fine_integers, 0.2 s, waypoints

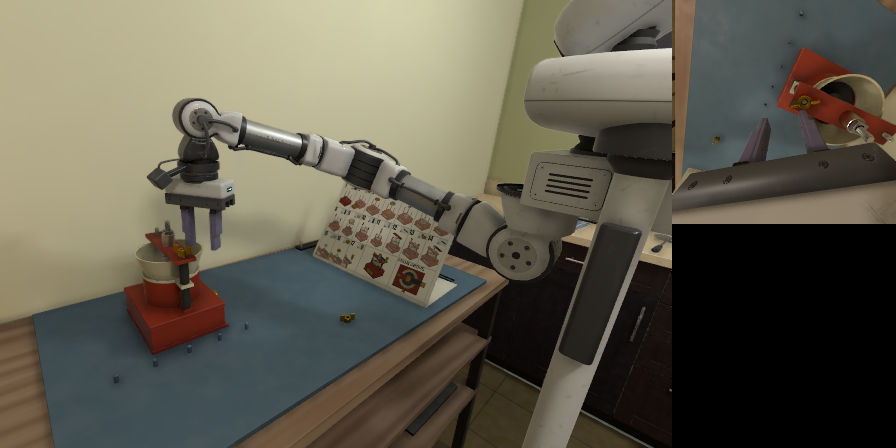R 684 394 1119, 0 0 -100, 82 57 0, 40. Base. Camera 94 659 1362, 65 -70 -30, -71 -70 7
68427,39436,111926,14567,27779,-25,3980,0,0,0

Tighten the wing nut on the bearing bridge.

66735,40435,111926,13711,28210,-22,3980,9,16,0
